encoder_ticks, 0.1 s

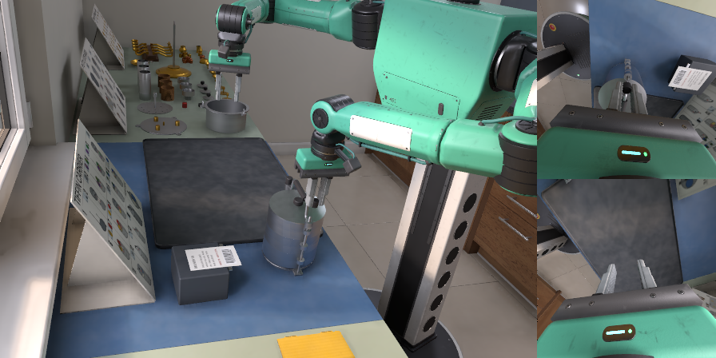R joints 73 81 -74 125 -93 91 -13, 436 -408 1077, 0 -1 -100, 83 -56 0, 40. L joints 82 28 -97 111 -98 77 -26, 481 35 983, -3 -9 -100, 94 -34 0, 15. Torso joints 738. Base. Camera 1168 691 1504, -57 -68 -46, -80 60 10
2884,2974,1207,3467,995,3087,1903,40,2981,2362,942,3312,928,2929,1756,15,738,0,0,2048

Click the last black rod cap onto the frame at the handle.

2884,2974,1207,3466,995,3087,1903,40,2975,2359,938,3306,922,2925,1753,0,738,0,0,2048
